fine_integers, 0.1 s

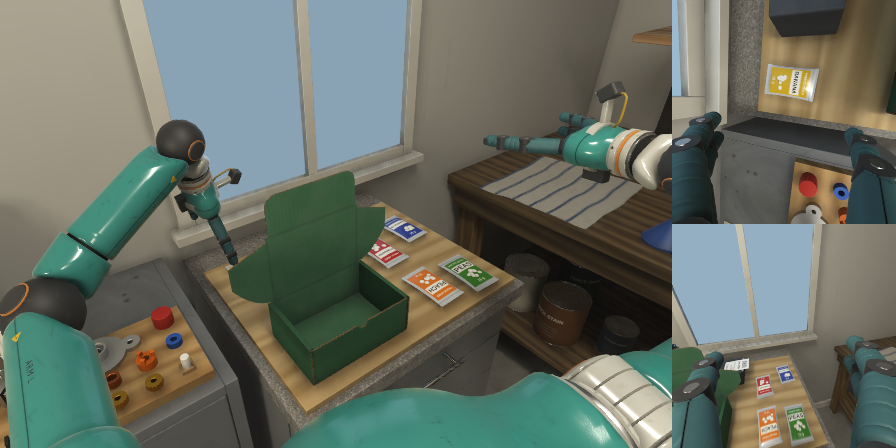R 414 -378 1268, 98 11 -14, 11 -99 2, 126, tips 0 -75 146, 12 74 147, -12 74 147. L 638 136 1052, 33 -7 -94, -89 -35 -29, 126, tips 0 75 145, 12 -74 147, -12 -74 147. Base. Camera -113 95 1504, 82 -23 -53, -29 -96 -3
41405,-37787,126776,-23242,-1425,-20183,12610,0,-7488,14559,1152,7362,14674,-1151,7362,14674,63806,13555,105155,-24345,17008,-4785,12610,0,7512,14545,1151,-7408,14653,-1152,-7408,14653,0,0,0

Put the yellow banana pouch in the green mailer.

41335,-37834,126780,-23245,-1413,-20185,12610,0,-7487,14559,1151,7360,14675,-1152,7360,14675,63734,13536,105205,-24339,16999,-4799,12610,0,7516,14543,1151,-7410,14652,-1151,-7410,14652,2951,125,-711
